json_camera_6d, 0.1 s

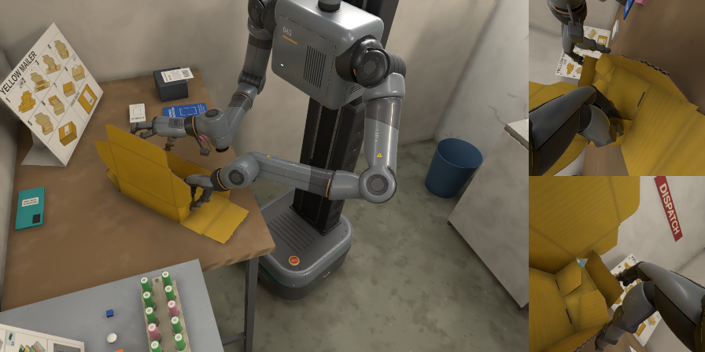R -359 -105 1245, -69 39 61, -72 -31 -62, 96, tips 17 -13 122, 29 105 124, 6 107 124, -13 40 67. L -215 86 1164, -44 82 37, 75 56 -34, 0, tips 15 -40 122, 24 -53 125, 6 -53 124, -13 -54 120. Base. Camera 1743, 5 -69 -72
{"right": {"position": [-0.359, -0.105, 1.245], "rotation": [0.048, 0.868, -0.495, -0.723, -0.312, -0.617], "gripper": 0.096, "thumb": [0.017, -0.013, 0.122], "index": [0.029, 0.105, 0.124], "middle": [0.006, 0.107, 0.124], "ring": [-0.013, 0.040, 0.067]}, "left": {"position": [-0.215, 0.086, 1.164], "rotation": [0.487, -0.134, 0.863, 0.754, 0.562, -0.339], "gripper": 0.000, "thumb": [0.015, -0.040, 0.122], "index": [0.024, -0.053, 0.125], "middle": [0.006, -0.053, 0.124], "ring": [-0.013, -0.054, 0.120]}, "base": [0.000, 0.000, 0.000]}

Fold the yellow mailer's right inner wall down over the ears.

{"right": {"position": [-0.363, -0.103, 1.250], "rotation": [-0.007, 0.871, -0.491, -0.792, -0.305, -0.530], "gripper": 0.096, "thumb": [0.017, -0.013, 0.122], "index": [0.029, 0.106, 0.124], "middle": [0.006, 0.107, 0.125], "ring": [-0.013, 0.040, 0.067]}, "left": {"position": [-0.214, 0.095, 1.171], "rotation": [0.498, -0.146, 0.855, 0.757, 0.554, -0.346], "gripper": 0.000, "thumb": [0.020, -0.063, 0.112], "index": [0.022, -0.033, 0.115], "middle": [0.006, -0.047, 0.121], "ring": [-0.013, -0.052, 0.119]}, "base": [0.000, 0.000, 0.000]}
